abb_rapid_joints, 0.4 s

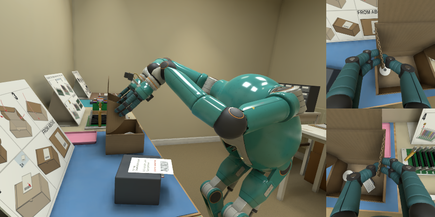R joints 135 71 -97 108 -116 62 -14, 662 -165 167, 72 3 -70, 3 -100 -1, 0, tips 0 -8 145, 12 9 146, -12 6 146. L joints 102 36 -41 93 -141 92 -40, 679 16 168, 70 -14 -70, -20 -98 0, 0, tips 0 8 145, 12 -10 146, -12 -7 146. Torso joints 353. Base. Camera 775 679 325, -37 -91 -20, -93 36 7
T_ROB_R: MoveAbsJ [135.4,70.8,-96.6,108.1,-115.9,62.0,-14.1], vmax, fine, tool0;
T_ROB_R: g_MoveTo 0.0;
T_ROB_R: Set_thumb [0.0,-7.7,145.1];
T_ROB_R: Set_index [11.5,9.3,146.0];
T_ROB_R: Set_middle [-11.5,6.4,146.0];
T_ROB_L: MoveAbsJ [101.9,36.0,-40.9,93.5,-140.7,91.8,-39.9], vmax, fine, tool0;
T_ROB_L: g_MoveTo 0.0;
T_ROB_L: Set_thumb [0.0,7.6,145.0];
T_ROB_L: Set_index [11.5,-10.0,146.3];
T_ROB_L: Set_middle [-11.5,-6.5,145.6];
Set_torso [352.8];
Set_base [0.0,0.0,0.0];

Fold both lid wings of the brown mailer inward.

T_ROB_R: MoveAbsJ [131.6,73.1,-99.9,121.2,-137.2,63.5,3.2], vmax, fine, tool0;
T_ROB_R: Set_thumb [0.0,4.0,139.5];
T_ROB_R: Set_index [11.5,-1.7,142.0];
T_ROB_R: Set_middle [-11.5,0.0,143.5];
T_ROB_L: MoveAbsJ [93.8,39.4,-44.4,107.7,-151.8,87.8,-31.8], vmax, fine, tool0;
T_ROB_L: g_MoveTo 0.2;
T_ROB_L: Set_thumb [0.0,-3.0,139.8];
T_ROB_L: Set_index [11.5,2.5,141.6];
T_ROB_L: Set_middle [-11.5,-1.2,143.5];
